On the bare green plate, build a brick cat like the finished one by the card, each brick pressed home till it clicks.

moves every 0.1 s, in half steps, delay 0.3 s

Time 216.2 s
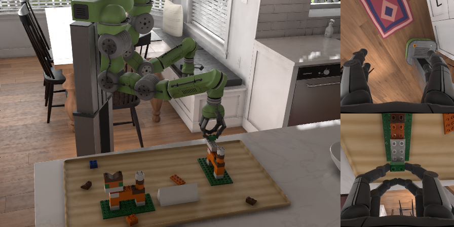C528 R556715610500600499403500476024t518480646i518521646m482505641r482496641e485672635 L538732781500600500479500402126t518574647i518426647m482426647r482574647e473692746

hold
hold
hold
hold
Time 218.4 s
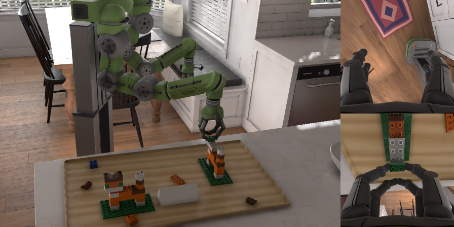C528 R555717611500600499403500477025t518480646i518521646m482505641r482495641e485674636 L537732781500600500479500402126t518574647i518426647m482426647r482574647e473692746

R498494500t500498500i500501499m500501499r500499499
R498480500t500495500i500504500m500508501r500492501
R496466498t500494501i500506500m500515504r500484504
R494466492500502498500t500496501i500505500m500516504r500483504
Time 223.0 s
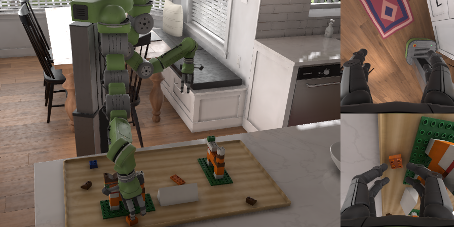C528 R481735510515599507458500591040t518472647i518528646m482528646r482473646e460671582 L537732781500600500479500402126t518574647i518426647m482426647r482574647e473693747

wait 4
R504508502498482500500
R510520502498468500500
R508526504500476500500
R502524502
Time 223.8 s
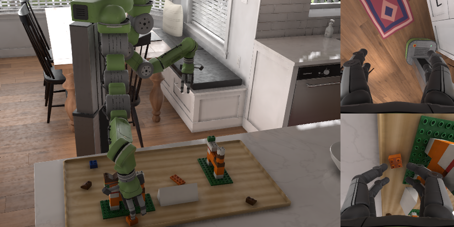C528 R481735510515599507458500591040t518472647i518528646m482528646r482473646e460671582 L537732781500600500479500402126t518574647i518426647m482426647r482574647e473693747

R498518502
R498510502
hold
hold
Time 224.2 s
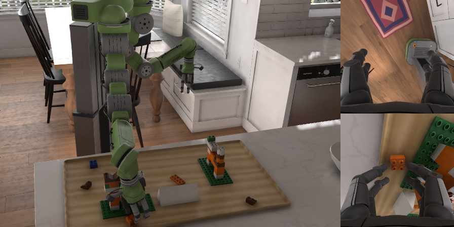C528 R483740510513599509444500583040t518472647i518528646m482528646r482473646e461670580 L537732781500600500479500402126t518574647i518426647m482426647r482574647e473693747

hold
hold
Rt500506500i500495500m500495500r500505500
Rt500511500i500489500m500490500r500511500
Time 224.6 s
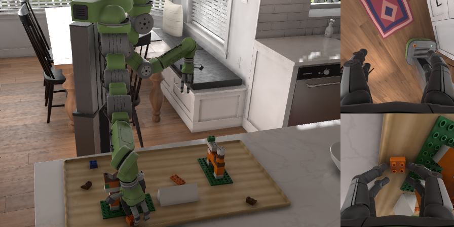C528 R483742510514599509445500583040t518472647i518528646m482528646r482473646e461671580 L537732781500600500479500402126t518574647i518426647m482426647r482574647e473693746

Rt500512500i500488500m500489500r500512500
R498498504t500503499i500495499m500496499r500505499
Rt500516493i500477490m500480491r500520491
Rt500529484i500460476m500465479r500534478
Rt500535479i500453469m500461473r500539472
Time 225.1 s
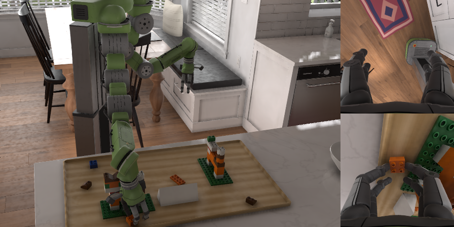C528 R483742510514599509445500583028t518479647i518523647m482520646r482481647e461671580 L537732781500600500479500402126t518574647i518426647m482426647r482574647e473693747

Rt500534480i500454470m500472481r500528480
Rt500536480i500451469m500470481r500529481
R498494502
R498482502
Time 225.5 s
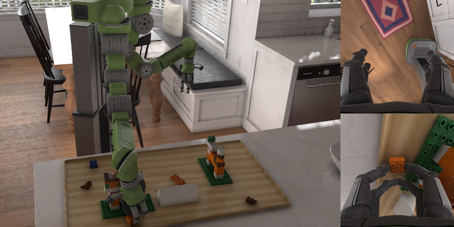C528 R483742511514599509445500583025t518480646i518521646m482505639r482495639e461671580 L537732781500600500479500402126t518574647i518426647m482426647r482574647e473693746

R498462502i500451468m500471479r500530479
R498442502
R500424504
R506414508500502500500
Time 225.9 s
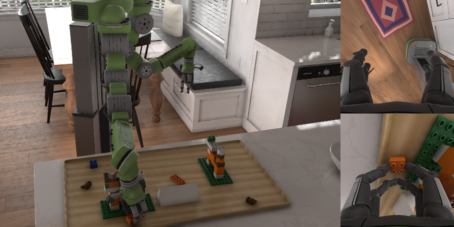C528 R483741510514599509445500583024t518481646i518521646m482504640r482495641e461671581 L537732781500600500479500402126t518574647i518426647m482426647r482574647e473693746

R514408514500508500500
R531408527500518502500
R553410542502532504500
R574418558502544506500
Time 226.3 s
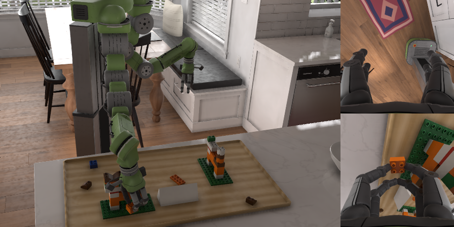C528 R483726511514599508445501584024t518481646i518521646m482504640r482495640e461667582 L537732781500600500479500402126t518574647i518426647m482426647r482574647e473693747

R588428571500554506500
R595444581500558504500
R597458587502562504500
R595470589502562504500
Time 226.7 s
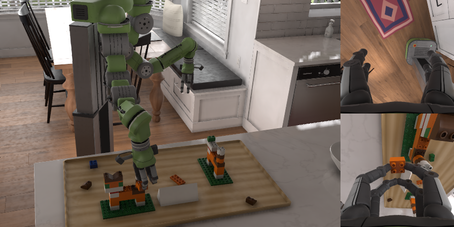C528 R494708519513599505465500594024t518481646i518521646m482504640r482495640e466663588 L537732781500600500479500402126t518574647i518426647m482426647r482574647e473693747

R591482591500562502500
R587492593500562502500
R585498597500562500500
R581504599498562500500
